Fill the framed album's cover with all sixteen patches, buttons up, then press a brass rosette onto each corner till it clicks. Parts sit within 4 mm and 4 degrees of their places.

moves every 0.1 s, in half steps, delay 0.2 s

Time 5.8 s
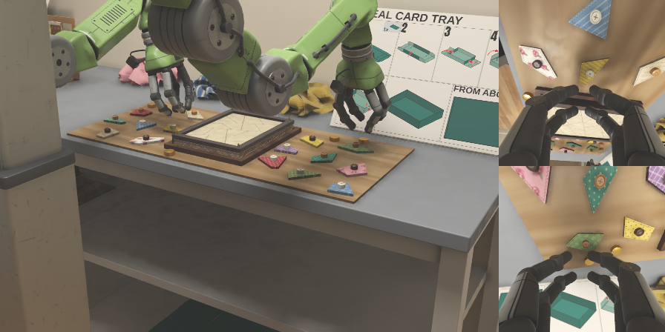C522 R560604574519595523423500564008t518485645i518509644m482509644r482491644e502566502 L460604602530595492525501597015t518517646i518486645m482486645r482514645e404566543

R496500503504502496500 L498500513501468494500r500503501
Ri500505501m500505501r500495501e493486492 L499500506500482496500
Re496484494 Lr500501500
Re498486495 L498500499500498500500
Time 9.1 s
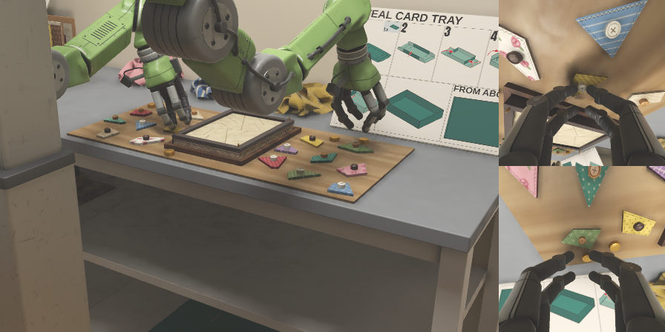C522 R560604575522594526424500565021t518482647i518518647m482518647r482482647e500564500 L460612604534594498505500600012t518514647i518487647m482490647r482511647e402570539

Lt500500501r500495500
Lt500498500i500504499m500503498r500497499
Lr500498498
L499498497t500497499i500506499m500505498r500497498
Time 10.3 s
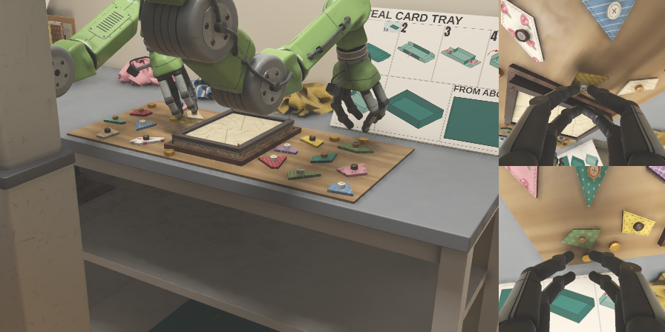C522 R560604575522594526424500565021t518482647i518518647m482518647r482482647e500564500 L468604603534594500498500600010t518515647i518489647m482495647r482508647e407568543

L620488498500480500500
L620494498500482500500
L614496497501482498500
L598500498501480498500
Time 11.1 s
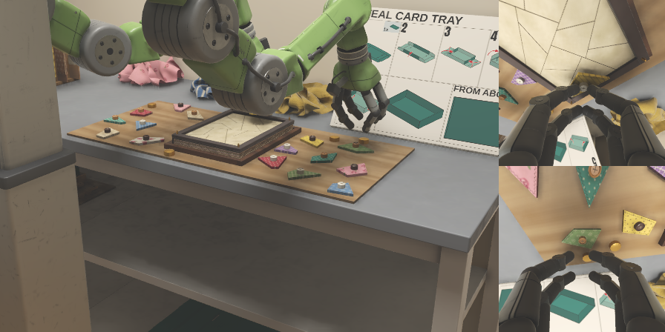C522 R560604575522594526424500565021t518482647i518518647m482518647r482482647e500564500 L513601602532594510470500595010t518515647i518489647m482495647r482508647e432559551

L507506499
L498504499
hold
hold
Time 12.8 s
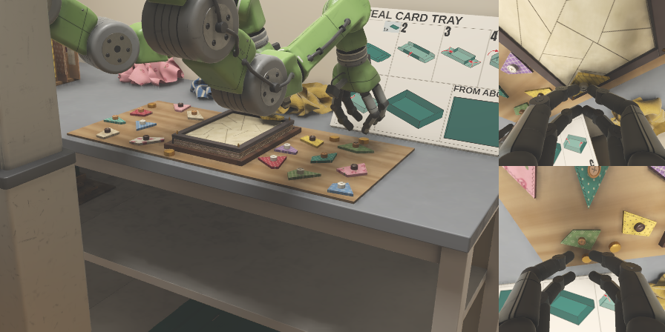C522 R560606576522594526424500565021t518482647i518518647m482518647r482482647e499565500 L515604602531594513465499594010t518515647i518489647m482495647r482508647e433560550

R498526499t500503500i500497500m500497500r500503500
R498518499t500505500i500495500m500495500r500505500
R498506499t500505500
Rt500505500i500495500m500495500r500505500
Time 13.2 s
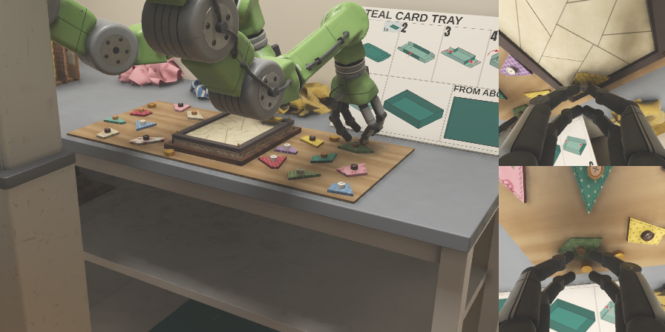C522 R560612575522594525424500565018t518483647i518517647m482517647r482483647e499566499 L515604602531594513464498593010t518515647i518489647m482495647r482508647e433560550

Rt500499500i500495500m500495500r500505500
R498500499t500499500i500499500m500495500r500505500 L498498499
Rm500495500r500505500
Rm500495500r500505500
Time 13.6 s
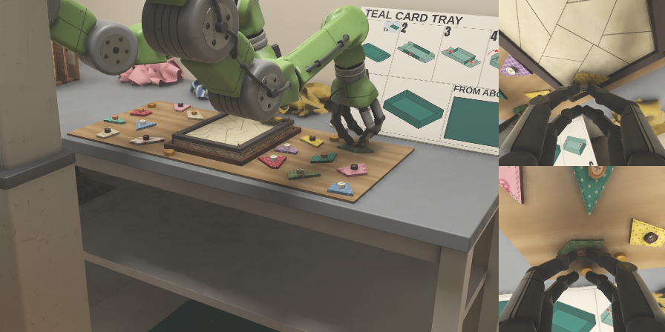C522 R559613575522594526424500565012t518485647i518513647m482511647r482489647e499567499 L515604602531594513464498593010t518515647i518489647m482495647r482508647e433560550

Rm500495500r500505500 L501498498499498502500
Rt500503499i500496499m500497499r500503499 L501500498
Rm500498498r500502498 L498502499
Rt500504499i500495499m500497498r500503498 L498504499
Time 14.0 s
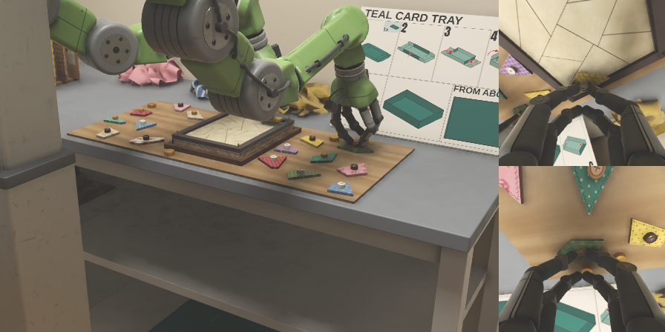C522 R559613576522594526424500565012t518485647i518513647m482507647r482493647e499567499 L515604602530594513464499593010t518515647i518489647m482495647r482508647e434559550

L500504500
L503504499
L503504499
hold
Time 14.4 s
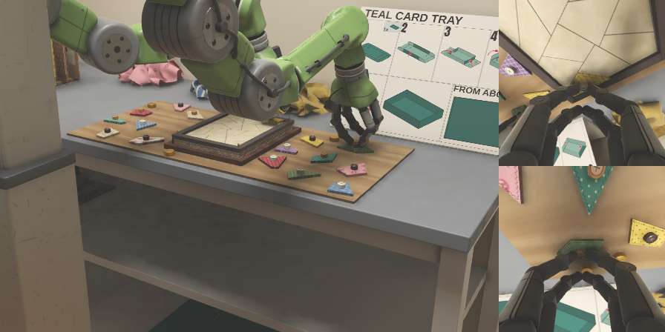C522 R559613576522594526424500565010t518486647i518513647m482507646r482493646e499567499 L516605602530594513464499593010t518515647i518489647m482495647r482508647e434560550

L498500499
L498500499
hold
hold
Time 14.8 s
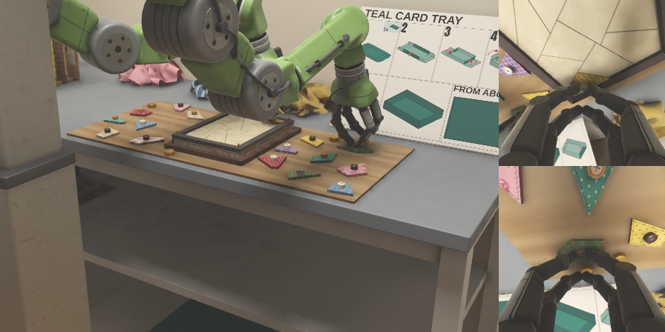C522 R559613576522594526424500565010t518486647i518513647m482507646r482493646e499567499 L516606602530594513464498593010t518515647i518489647m482495647r482508647e434560551

R498498499 Li500502499m500503499r500497499
R498494499 Lt500499500i500501500m500501500r500499500
R496482498501496498500 Lt500501500i500499500m500499500r500501500
R495468502501490498500 Lt500502500i500499500m500499500r500501500
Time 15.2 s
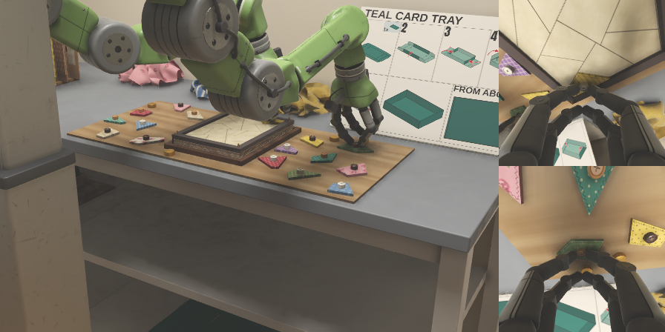C522 R559613575522594525424500565010t518486647i518513647m482507646r482493646e499566499 L516606602530594513464498593010t518515647i518489647m482495647r482508647e434560551

R487462504500476500500 L498496499t500502500i500498500m500498500r500502500
R478462509500460500500 L498492499t500503500i500497500m500497500r500503500
R465464516500446500500 L496484498500498500500t500505500i500493500m500493500r500507500
R455468522500440500500 L492480498500492500500t500503500m500489500r500509500
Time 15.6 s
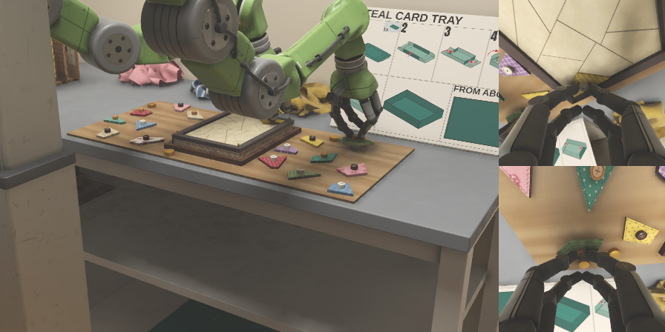C522 R558606576519594528416500555010t518486647i518513647m482507646r482493646e499565499 L516606602530594513464498593014t518517647i518487647m482493647r482509647e434559551

R444478528500436500500 L481482497501474498500t500500499i500496500
R435488530500436500500 L469488495500458500500t500498500
R431494530502438501500 L450494493500446500500
R431496530502438501500 L432496488501440498500i500500499m500499499
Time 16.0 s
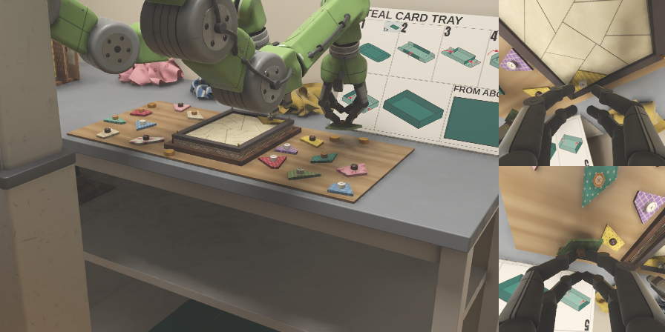C522 R545601583503594534400500507010t518486647i518513647m482507646r482493646e500563502 L513602601527594518448499585022t518519646i518481647m482482647r482518647e432561548

R432498528500436500500 L415500482500436500500
R432498528500436500500 L403500478500436500500
R432498528500436500500 L397500477500436500500
R432498528500436500500 L395502476500436500500
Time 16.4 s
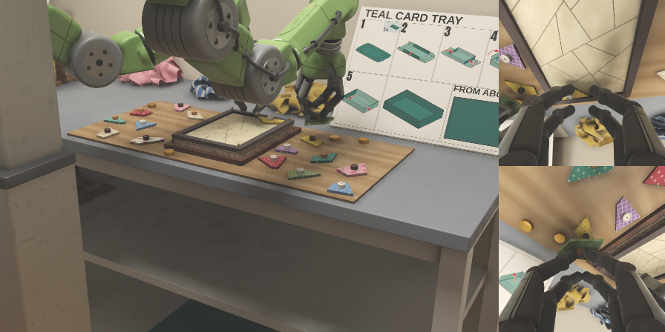C522 R531601590487594532408500460010t518486647i518513647m482507646r482493646e499560507 L495602599517594529415499553021t518519647i518481646m482482646r482519647e422567541

R433498527500438500500 L396500475500436500500
R434498525502438501500 L395500474499434502500
R436498526502436501500 L395500474499434502500
R438498525500436500500 L397500473499436502500
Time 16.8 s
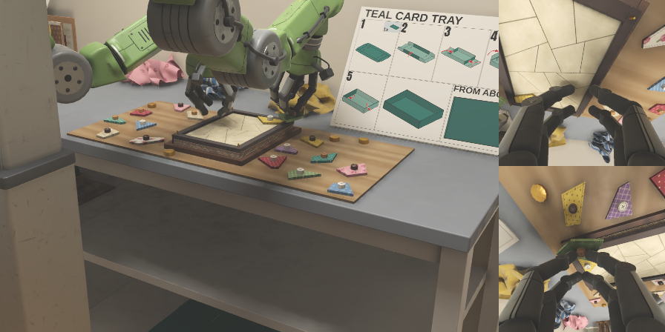C522 R516601596474594522436500423010t518486647i518513647m482507646r482493646e498555515 L472602595503594534400500508021t518519647i518481646m482482646r482519647e410571534

R442498522500438500500 L403502474499436502500
R448498519500438500500 L413502476499434502500
R457500514500438500500 L428500479500436500500
R467502508502438501500 L442500482500438500500
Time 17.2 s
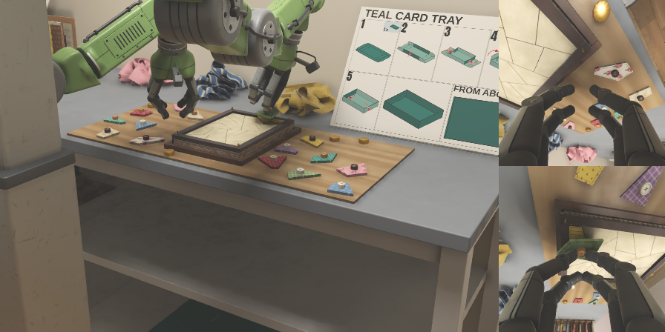C522 R505601601467594509473500404010t518486647i518513647m482507646r482493646e497547525 L454602590489594532406501467021t518519647i518481646m482482646r482519647e401571529

R478504504502446501500e497480523 L458504486499446502500e495476497
R486506502501458498500e498500517 L471506490499456502500e498472499
R493506501500476500500 L484508492499474502500e500484500
R496506498500488500500 L494508495499488502500e502496501
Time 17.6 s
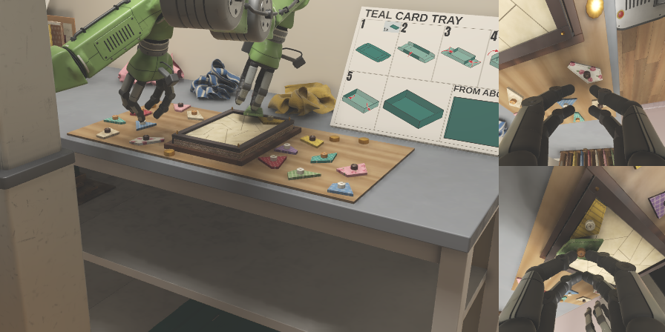C522 R498602603466594494518500402010t518486647i518513647m482507646r482493646e496542533 L441603587476594524431501428021t518519647i518481646m482482646r482519647e398567527

L499506497e502496501
R499502497 L499504497e500496500
Ri500495498
hold
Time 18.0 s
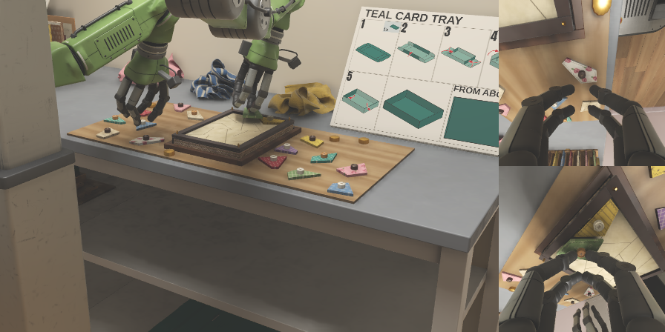C522 R498603603467594492524500403010t518486647i518513647m482507646r482493646e496541535 L440604587474594522435500424021t518519647i518481646m482482646r482519647e398566527

hold
hold
hold
L501498498
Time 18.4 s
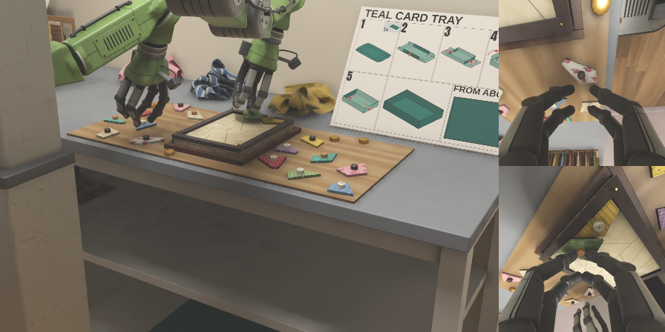C522 R498603603467594492523500403010t518486647i518512647m482507646r482493646e496541535 L441604587474594522435500424021t518519647i518481646m482482646r482519647e398566527

hold
hold
L501500498
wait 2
R498500495 L499502497
R496504494498500499500 L499508497
R495506493 L501520498
L501528498
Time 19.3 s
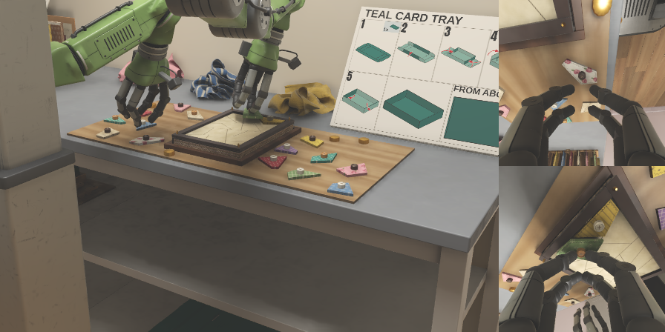C522 R498604603467594491523499403010t518486647i518512647m482507646r482493646e496541535 L441605587474594522434500424021t518519647i518481646m482482646r482519647e398567527

L499530497
R499498497 L501526498503498499500t500496500i500502501m500502501r500496500
L502518496t500494500i500504501m500504501r500494500
L499508497500500500500t500494500i500505500m500505500
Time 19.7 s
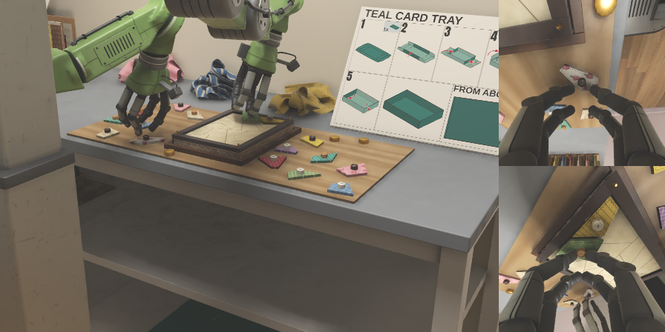C522 R497604603467594491523499403010t518486647i518512647m482507646r482493646e495542534 L441611587474594522435500424021t518518647i518481646m482482646r482519647e397570526

Lt500494500i500506500m500506500r500494500
Lt500500499i500506500m500506500r500494500
Li500501500m500506500r500494500
Lm500506499r500494499
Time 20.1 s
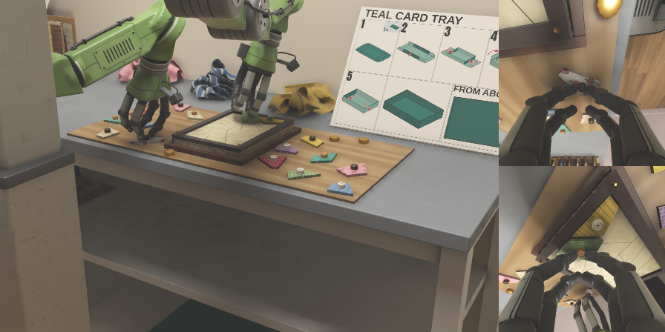C522 R497604602467594491523499403010t518486647i518512647m482507646r482493646e495542534 L441612586474594522435500424012t518513647i518486647m482487647r482512647e397570527

Lm500506500r500495500
R500500500 L497502496t500497499i500504498m500503498r500496498
R500502500501502498500 Li500505499
R499502497 Li500505499
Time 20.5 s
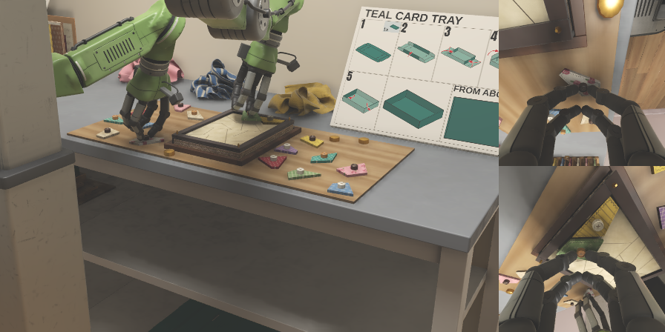C522 R497604603467594491523499403010t518486647i518512647m482507646r482493646e495542535 L441613587475594522435500424012t518515646i518487647m482493647r482507647e397570526

R499504497 Lm500502499r500498499
R501504498
R502504496
R504504496
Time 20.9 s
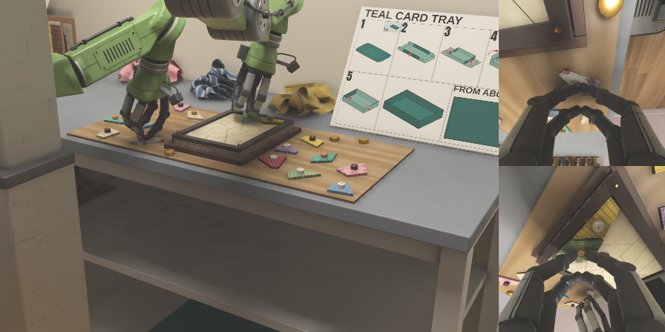C522 R497606603467594491523499403010t518486647i518512647m482507646r482493646e495542534 L441613587475594523435501424011t518515646i518487647m482492646r482506646e397570526

hold
R502500496
hold
R499500497
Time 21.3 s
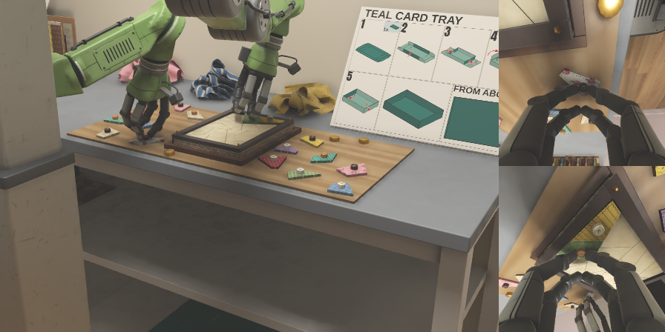C522 R498606603467594492523499403010t518486647i518512647m482507646r482493646e496542534 L441613587475594523435501424011t518515646i518488647m482492646r482506646e397570526

hold
hold
Rt500501499i500497499m500499499r500501499 L499500497
Rt500499500i500499500m500499500r500501500 L499494497
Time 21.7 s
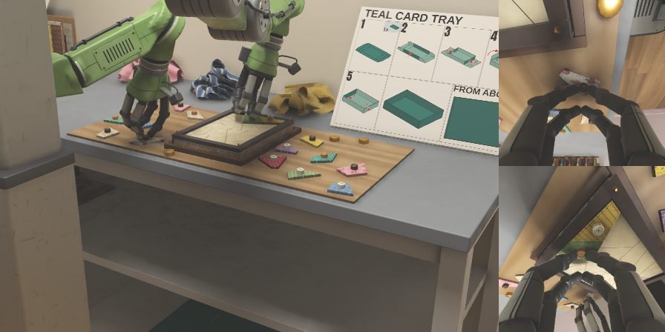C522 R498606603468594492523499403010t518486647i518512647m482507646r482493646e496542534 L441613587475594523435501424011t518515646i518488647m482492646r482506646e397570526

Ri500501500m500501500r500499500 L498482499500502500500
Rt500498500i500502500m500502500r500498500 L502470501500508500500
R499498497t500498500i500503500m500503500r500497500 L511464505500520500500
R499494497t500497500i500504500m500503500r500497500 L521464511500532500500
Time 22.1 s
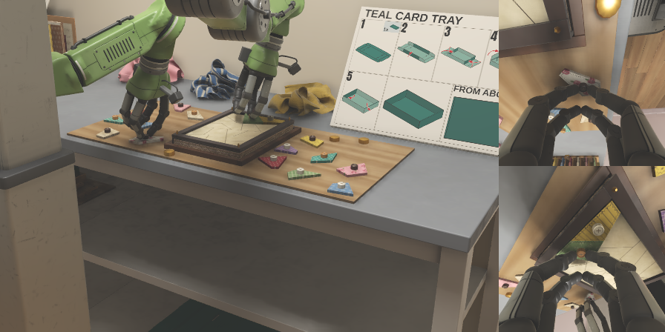C522 R498606603468594491523499403012t518485647i518513647m482508646r482492646e496542534 L441609587475594523433501426011t518515646i518488647m482492646r482506646e397569527

R500484496500502500500t500494500i500506500m500509500r500491500 L536466518500540500500
R501476494500508500500t500497500i500504500m500509500r500491500 L547468526502546501500
R504480484500526500500t500499500i500502500 L558478532502548501500
R506488470500542500500 L568488534500550500500
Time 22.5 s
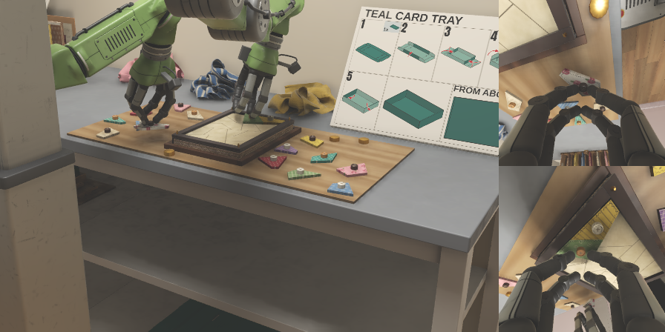C522 R498604602467594492521499402021t518481647i518518647m482513646r482487646e495543533 L447603590481594528417500444011t518515646i518488647m482492646r482506646e401567529

R512494450500554500500t500501500 L572494534500550500500
R518498433499560502500 L573496537501550498500
R522500417499564502500 L573498537501550498500
R526500408500564500500 L571498536501550498500
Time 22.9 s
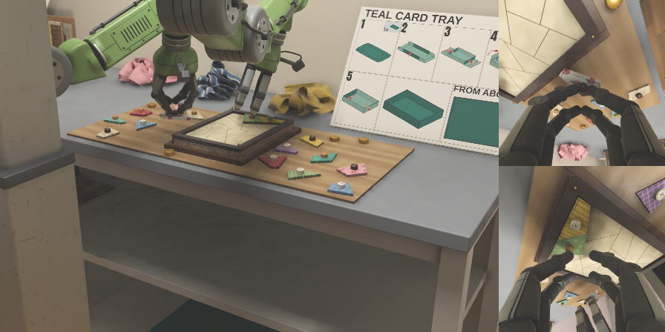C522 R500602595467594503488499401022t518481647i518519647m482518646r482482646e494556518 L463601598492594533403499478011t518515646i518488647m482492646r482506646e409567535

R526500403500564500500 L572498534501550498500
R527500406499564502500 L571498533501548498500
R526500412499564502500 L564498532501548498500
R524502420499564502500 L559500530501550498500
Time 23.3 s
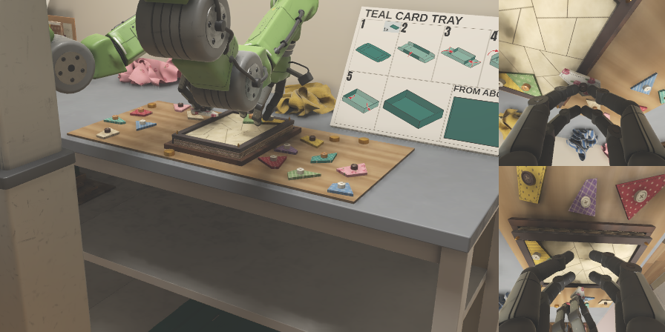C522 R506602574473594521439500421022t518481647i518519647m482518646r482482646e489568496 L481601606506594534402499519011t518515646i518488647m482492646r482506646e418565541

R520502434499564502500 L548500524501550498500
R517504448497562501500 L538502517501548498500
R513506462498554499500 L528506512501542498500
R508508475498542499500 L519508507501532498500
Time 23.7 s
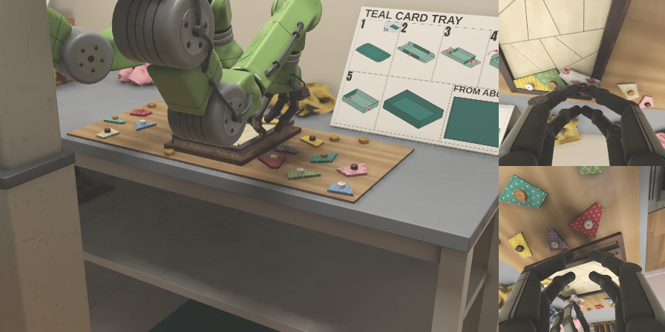C522 R510602561483594531412500453022t518481647i518519647m482518646r482482646e482573480 L492601611516594530413500549011t518515646i518488647m482492646r482506646e423562547

R505510487500526500500 L508508502499520497500
R501508494500512500500 L502506501499510497500t500499500
R499504497 L500504500t500500501i500500501m500501501r500499501
Lt500497501i500503501m500504501r500498501
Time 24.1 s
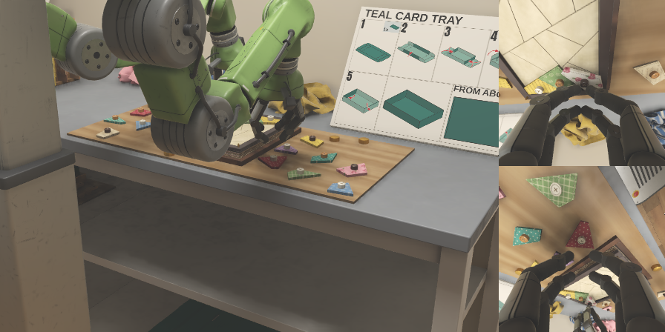C522 R512604556492594534402500478022t518481647i518519647m482518646r482482646e479575475 L496602612523594525425501566005t518513646i518491646m482492646r482506646e423562548

L499500497t500496501r500498500
Lt500495500i500504500
Lt500495500i500503500m500503499
Lt500498499i500503499m500506498r500494498
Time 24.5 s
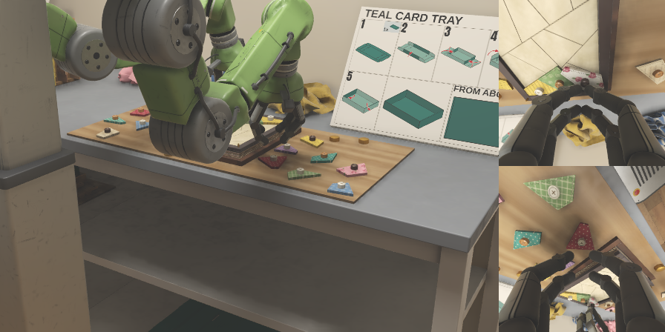C522 R512605556492594533402500479022t518481647i518519647m482518646r482482646e479575475 L496603612524594525425501567000t518509647i518494647m482493648r482507648e423562548

Lt500497498i500505498m500506497r500494497
hold
L498498499t500498499i500503498m500504498r500496498
L496496498499500502500t500503500i500497499m500497499r500502499
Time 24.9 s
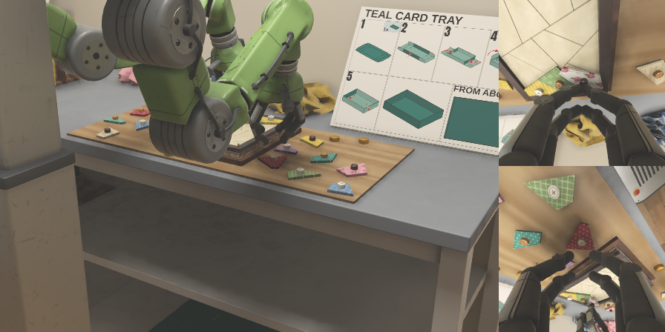C522 R512605556492594533402500479022t518481647i518519647m482518646r482482646e479575475 L496603612524594525425501566000t518508647i518494647m482494648r482506647e423562548

L496488498498498504500t500508500i500490500m500490499r500509499
L496478500500498504500t500510500i500487500m500488499r500512499
L496474498500498504500m500490500r500510500
L496474498
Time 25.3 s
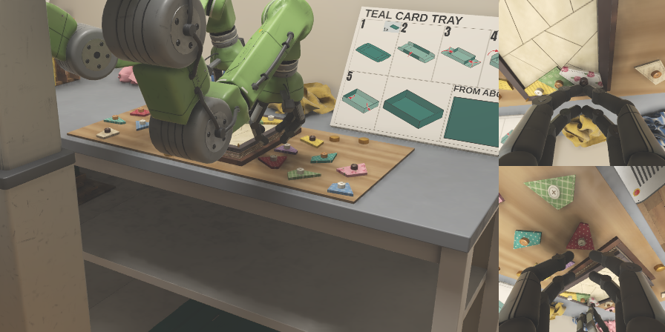C522 R512605556492594533402500479022t518481647i518519647m482518646r482482646e479575475 L496601612522594525425500566008t518513646i518489646m482489646r482511646e424561549

L496478498499498502500
L496488500
L498494499
hold
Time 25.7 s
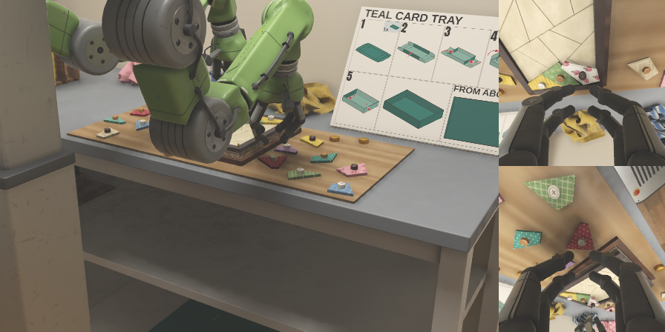C522 R512605556492594533402500479022t518481647i518519647m482518646r482482646e479575475 L495597612520595525424499565021t518518646i518481646m482482646r482518646e425559549

hold
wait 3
L496498500
hold
hold
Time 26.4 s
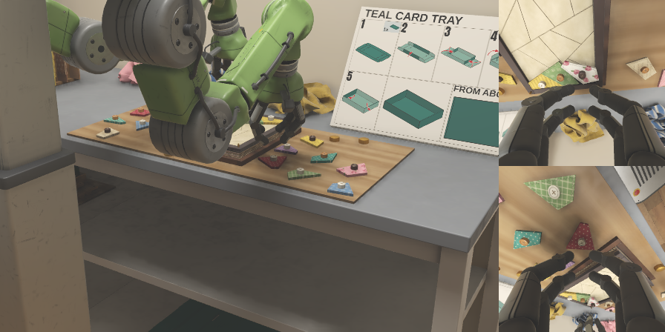C522 R512605556492594533402500479022t518481647i518519647m482518646r482482646e479575475 L495597612519595525424498565021t518518646i518481646m482481647r482518646e425559550

hold
L499502497
L497506496
L495514497
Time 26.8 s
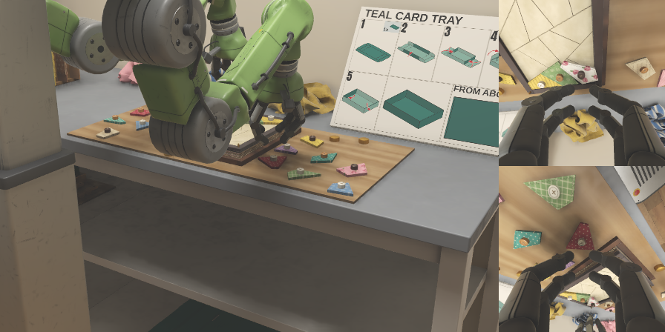C522 R512605556492594533402500479022t518481647i518519647m482518646r482482646e479575475 L495597612519595525424498565021t518518646i518481646m482481647r482518646e425559549

L495520497501502498500
L495524497
L496524498503500499500
L499520497
